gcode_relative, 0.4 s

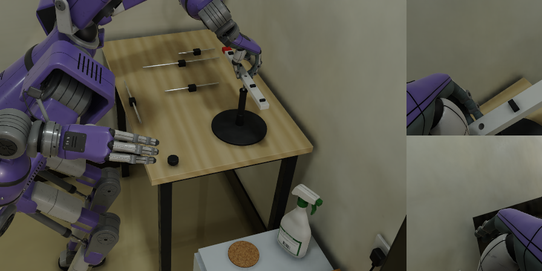R 244 -421 366, 72 42 -55, 67 -63 40, 96, tips 15 -12 123, 21 106 124, 4 106 125, -13 107 122. L 574 57 204, 0 0 -100, -97 -23 0, 20, tips 15 -28 124, 24 -63 126, 7 -64 125, -10 -44 55. Base. Camera 267 -1145 997, 12 75 -65, 99 -12 5

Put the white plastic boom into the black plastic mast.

T2 G91 G1 X0.7 Y1.5 Z-2.7 A-0.4 B0.2 C1.0 S5.5
